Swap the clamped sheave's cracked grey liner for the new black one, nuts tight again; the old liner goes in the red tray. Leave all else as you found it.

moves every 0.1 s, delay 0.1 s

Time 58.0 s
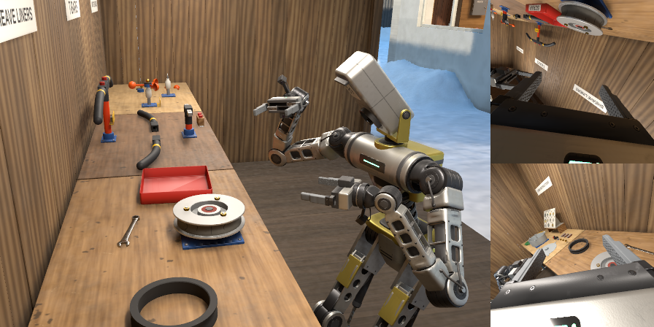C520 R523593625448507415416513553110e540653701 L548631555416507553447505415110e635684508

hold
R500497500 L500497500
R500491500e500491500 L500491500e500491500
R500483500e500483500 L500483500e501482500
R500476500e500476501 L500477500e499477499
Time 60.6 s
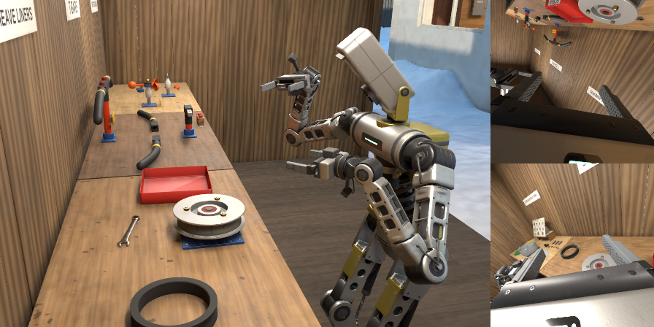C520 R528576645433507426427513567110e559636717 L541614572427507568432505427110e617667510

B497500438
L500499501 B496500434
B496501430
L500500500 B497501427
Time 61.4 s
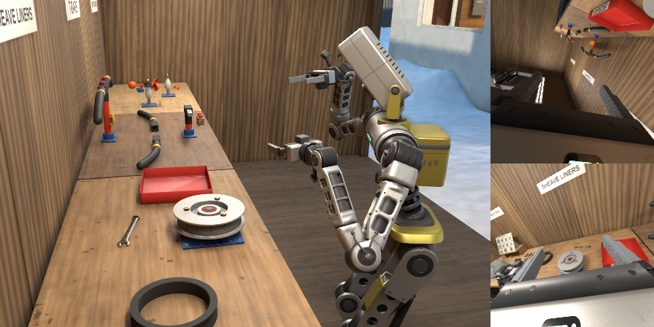C520 R553576683409507460461513591110e611636737 L535614612461507592408505460110e579667524

B496500416
B496501415
B496501415
B495500416
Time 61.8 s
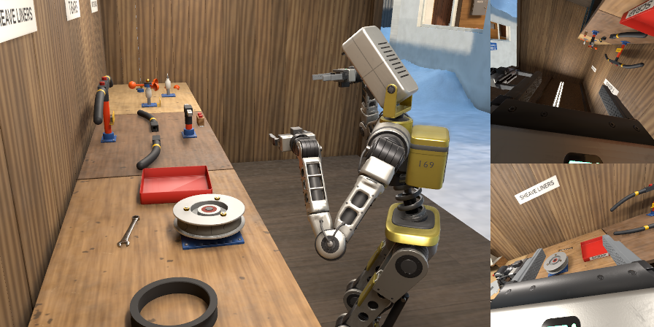C520 R576576701401507484485513598110e645636738 L540614637485507599401505485110e560667540

B495500417
B496500417
R500500500 B497500418
B496500421
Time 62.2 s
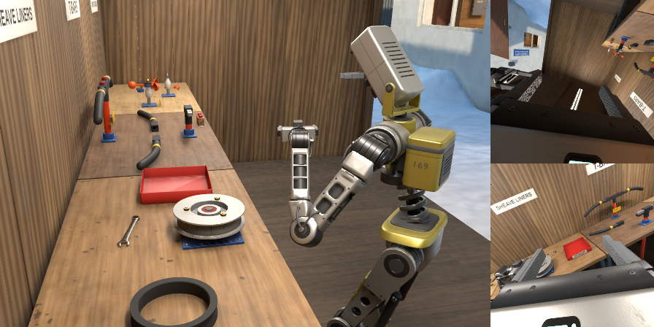C520 R602575712401507510511513599110e678636730 L551614659511507599401505511110e546667561

B496501423
R500500499 B496501426
B497500429
B497500433
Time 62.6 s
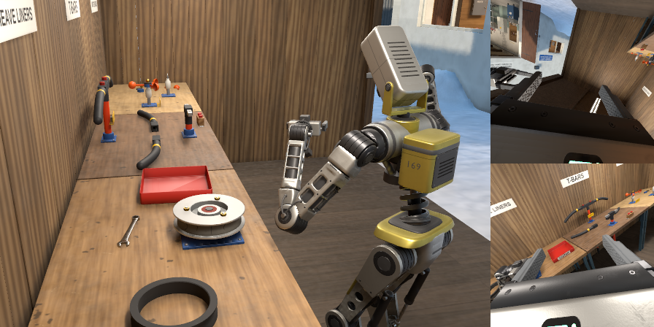C520 R628575716406507533534513593110e706636715 L566614676534507594406505534110e538667582

B497500436
B497500441
B497500446
B497500451
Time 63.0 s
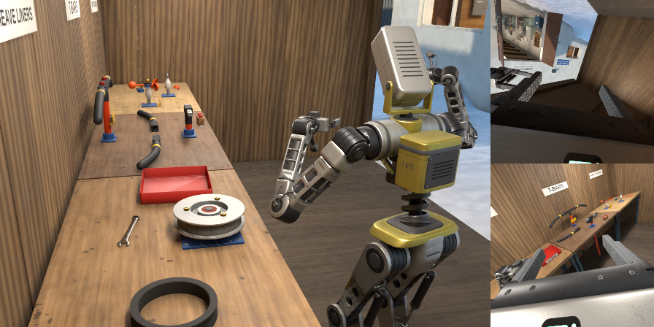C520 R650576715414507551551513585110e726636699 L581614688552507585414505551110e535667601

B498500455
R499500500 B498500461
L499500500 B499500467
B499500472
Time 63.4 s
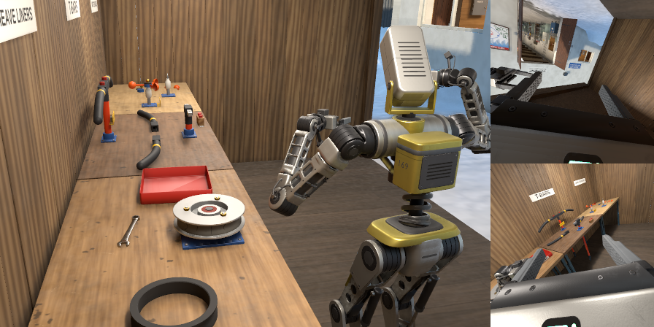C520 R665576711422507562563513577110e738636685 L593614694563507577422505563110e536667614

B499500478
B499500485
R499500500 L499500499 B499500491
B501500496
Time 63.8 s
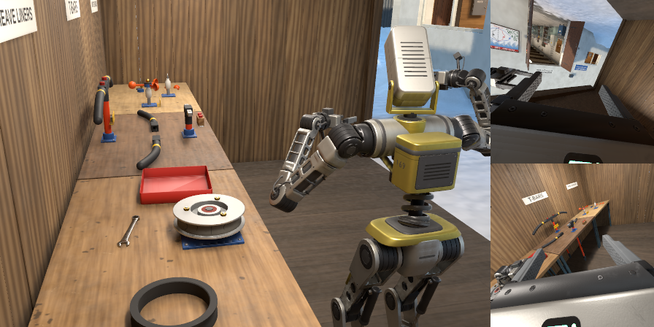C520 R672576709427507567568513572110e744636677 L599614697568507573427505568110e537667621

L500500500 B510500500
B525500501
B540500500
R499501504 B550500500
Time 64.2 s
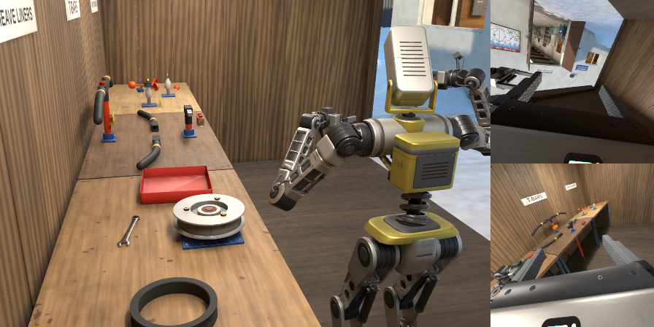C520 R671575712427507568568513572110e743636681 L598613700568507573427505568110e535667626

B554500500
B552500500
B544500500
B530500500
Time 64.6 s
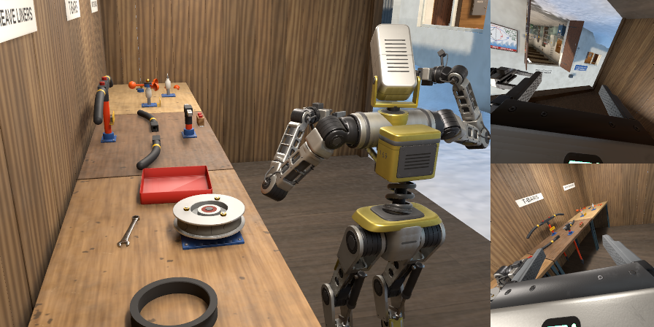C520 R665576735427507568568513572110e737636703 L592614723569507572427505568110e530667648

B514500500
B503500502
B500500507
B502500514
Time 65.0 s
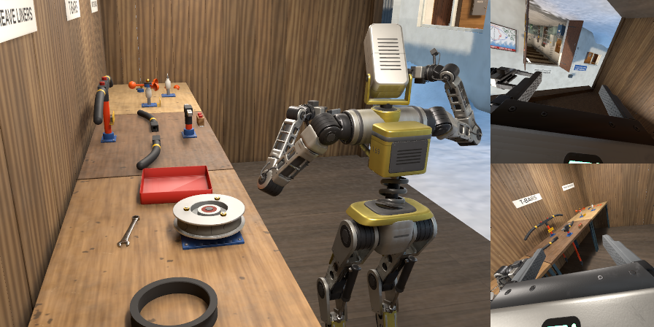C520 R663576743427507568568513572110e735636712 L590614731568507573427505568110e527667656

B505500520
B507501526
L499500500 B509501532
R499500500 B511500537
